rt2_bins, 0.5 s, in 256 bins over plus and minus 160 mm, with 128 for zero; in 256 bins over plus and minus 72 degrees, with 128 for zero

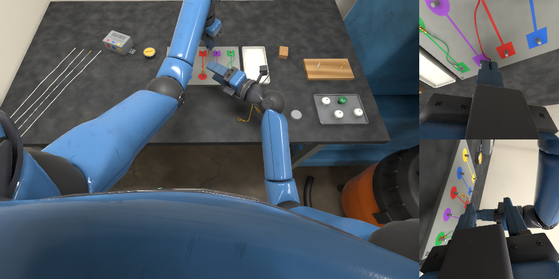R 560 77 116, 54 82 -17, -16 30 94, 50. L 732 122 66, 20 -10 -98, 46 89 1, 3. Camera 88 10 642, 39 7 -92, 17 -98 0

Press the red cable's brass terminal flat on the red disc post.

0 128 128 128 128 128 128 118 128 130 122 128 128 128 255
